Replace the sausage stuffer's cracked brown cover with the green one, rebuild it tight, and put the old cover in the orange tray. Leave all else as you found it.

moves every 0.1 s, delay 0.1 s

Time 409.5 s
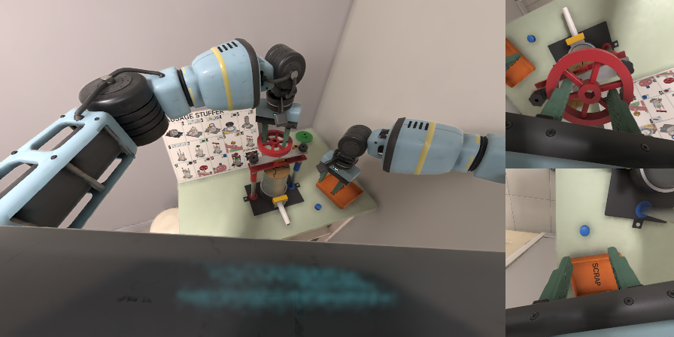C551 R571630338500600501442499581050e621549286 L515591346500600501405500530050e448540314

R486453514499519500500 L459514460499511500500
R483456518500522500500 L460527461499510500500
R481458520500525499500e481480514 L463537464499509500500
R479464521499528499500e476481517 L468546469499508501500
R478469523500530500500e474484517 L473552474500507501500
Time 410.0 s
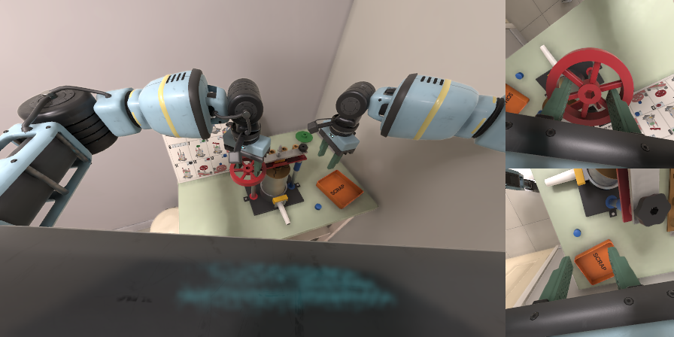C551 R562606347500600500478500598050e615539291 L495603326500600500412500547050e421546313

R477478524500532500500e472490517 L479557479500505500500
R476482526500533500500e469492517 L483559483500504500500
R477492523500530500500 L486562487500504500500
R481500519500524500500 L489563490500503500500
R488506512500516500500 L492562493
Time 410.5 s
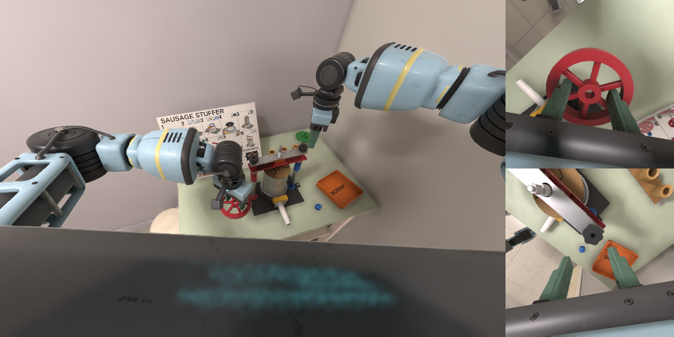C551 R549597360500600499537501593050e597534301 L485638316500600500417500555050e410565307

R494509507501509500500 L495562495500501500500
R498508503501504500500 L497559496
L498553498
L499541499
L500530500
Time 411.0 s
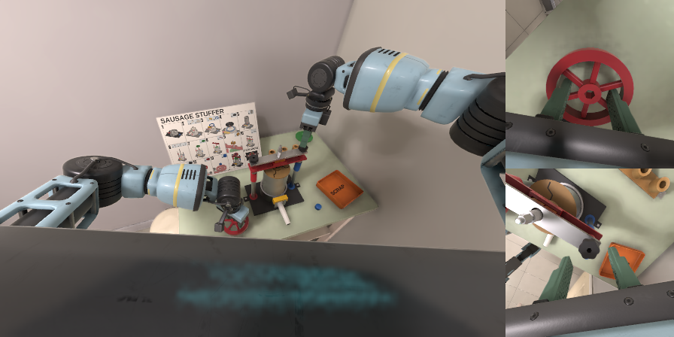C551 R547599362500600500545500589050e595536302 L483667314500600500417500556050e413580302

L500520500
L500513500
L500507500
hold
hold
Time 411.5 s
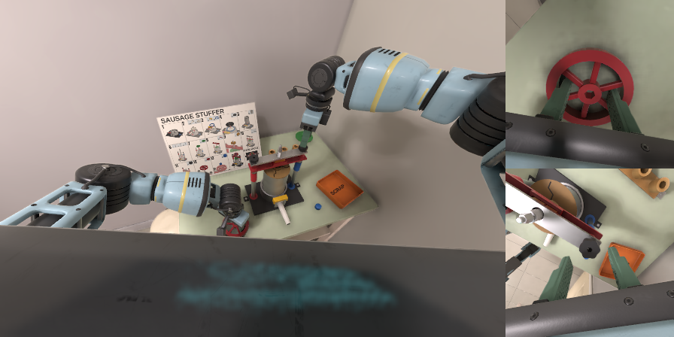C551 R547599362500600500545500589050e595536303 L483673315500600500417500556050e415583302

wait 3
R500499501
hold
R500499501
R500499501
hold
hold
L500503500
L500502500500500500510
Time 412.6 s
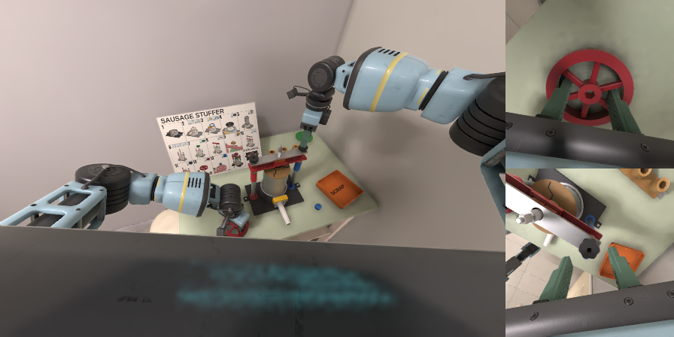C551 R547599362500600500545500589050e595536303 L483673314500600500417500556049e415583302

L500501500500500500508
hold
hold
L500498500
L500494500
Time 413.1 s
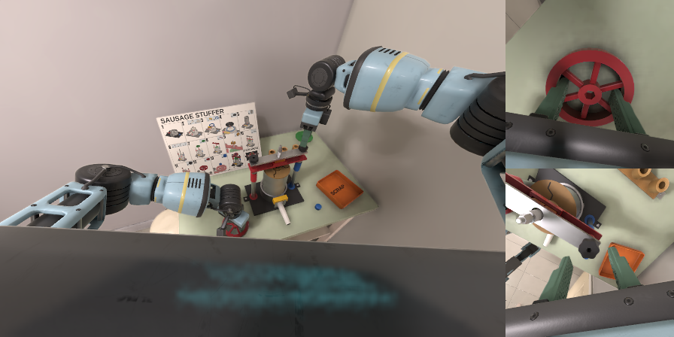C551 R547599362500600500545500589050e595535302 L483673314500600500417500556057e415583301

L500486500
L500472501
L501458501500501500493
L502447504
L504441507499502500500
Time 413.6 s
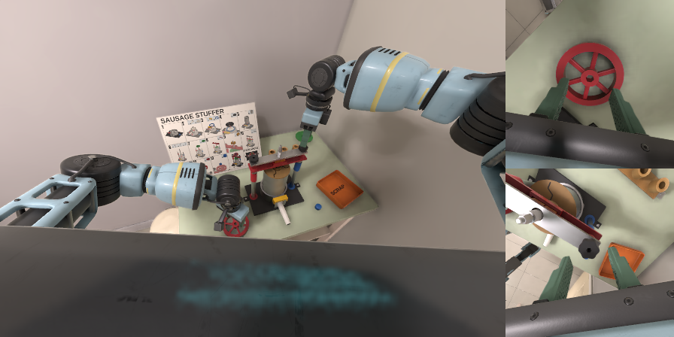C551 R547599362500600500545500589050e595535302 L484655315500600501418500557057e411574304

L507439512499503500500
L509440515500504500500
L511442519500505500500
L513443523500506500500
L516446527499507501500
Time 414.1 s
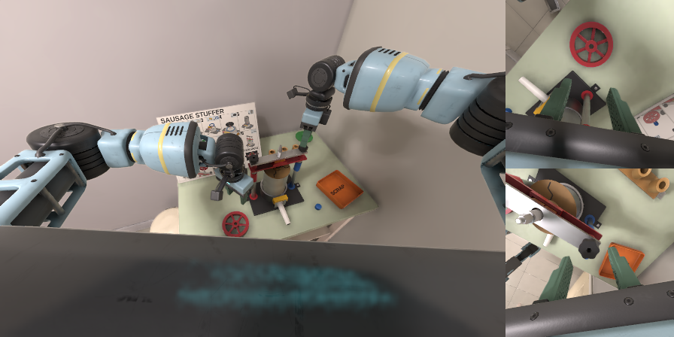C551 R547599362500600500545500589050e595536302 L488623324500600500422500563050e413557309

L518448530499507500500
L519454534500508500500
L520459536500509500500
L520471534500508500500
L517483529501507500500
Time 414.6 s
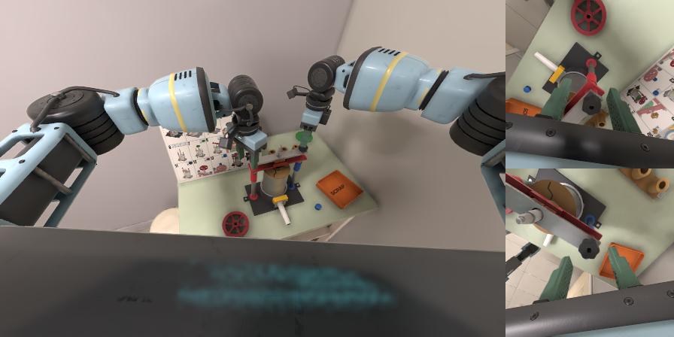C551 R547599362500600500545500589050e595535302 L499600342500600499433501574050e427545313

L511496519501505500500
L505504511
L501506504
L500503501
hold
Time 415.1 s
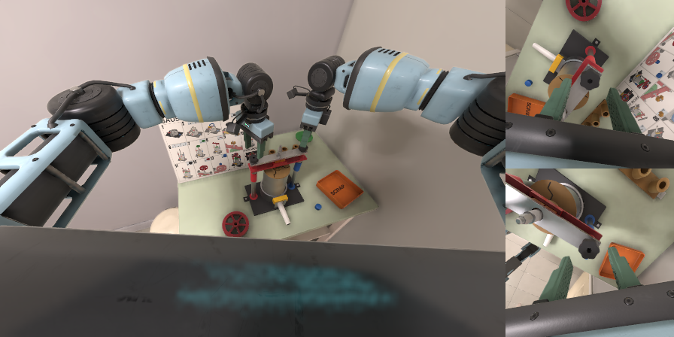C551 R547599362500600500545500589050e595536302 L502600348500600500436500577050e432545314

L500500500500500500500
L500501500500501500500
R500503500500502500500 L500503500500503500500
R500506500500505500500 L500506500500505500500
R500511499500508500500 L500510500500507500500
R500514499500509500500 L500514500500509500500
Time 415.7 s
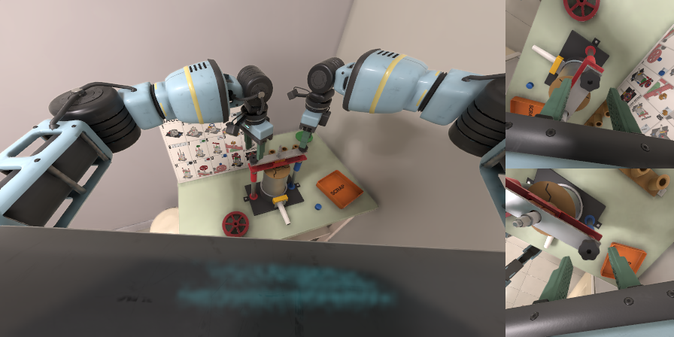C551 R547602362500600500551500586050e595537302 L502602348500600500442500581050e432546314

R500516499500506500500 L499515500500506500500
R500515500 L499515500
R500512500 L500512500
R500510500 L500510500
hold
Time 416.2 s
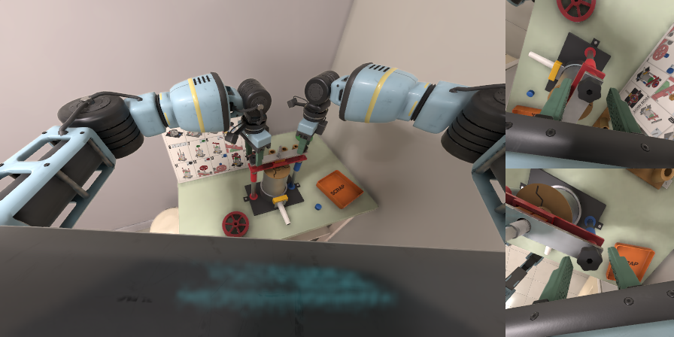C551 R547608362500600500555500583050e595540303 L501609347500600500446500584050e432550314

L500502500
hold
R500500500500500500460 L500500500500501500460
R500501500500500500460 L500500500500501500460
R500500500500500500460 L500500500500500500460
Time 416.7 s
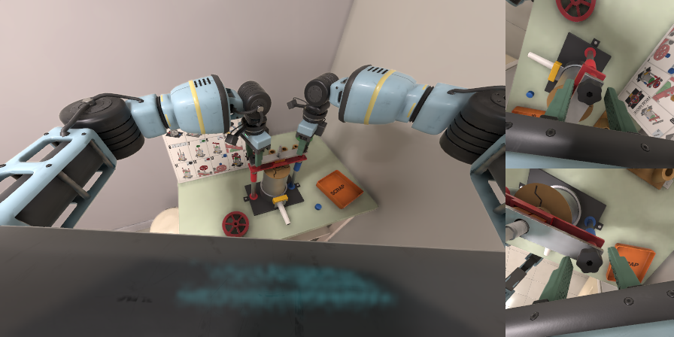C551 R547609362500600500555500583036e595541303 L501610347500600500447500585032e432550314

R500500500500500500464 L500500500500500500468
hold
hold
R500500500500488500500e498497500 L500500500500487500500
R500500500500466500500 L500500500500465500500
R500500500500449500500 L500500500499449500500
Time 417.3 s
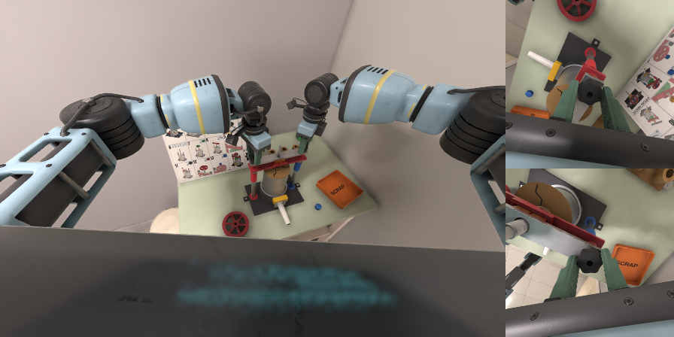C551 R547609362500600500550500587032e594540303 L501610348500600500441500581032e432550314

R500500500500444500500e501502501 L500500500499445500500
R500500500500444500500 L500500500499444500500e500498501
R500500500500443500500 L500500500499443500500
R500500500500443500500 L500500500499443500500
R500500500500444500500e500502500 L500500500499444500500
